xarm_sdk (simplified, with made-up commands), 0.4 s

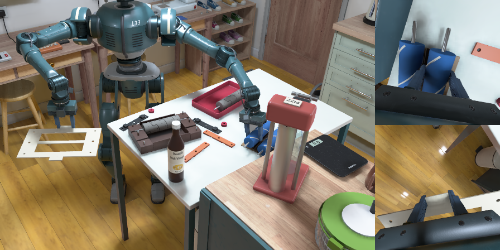R 547 -210 108, 1 0 -100, -5 100 0, 49. L 517 602 45, 14 15 -98, -60 -78 -20, 51. Base. Camera 1941 279 1099, -82 2 -57, 1 100 2
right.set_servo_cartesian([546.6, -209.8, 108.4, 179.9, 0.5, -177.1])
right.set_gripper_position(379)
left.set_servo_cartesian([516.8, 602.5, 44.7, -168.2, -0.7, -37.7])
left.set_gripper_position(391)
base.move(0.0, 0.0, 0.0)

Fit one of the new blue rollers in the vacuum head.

right.set_servo_cartesian([546.5, -210.0, 109.2, 179.9, 0.8, -177.1])
right.set_gripper_position(302)
left.set_servo_cartesian([516.0, 588.6, 97.7, -168.7, -0.6, -38.7])
left.set_gripper_position(332)
base.move(0.0, 0.2, 0.0)
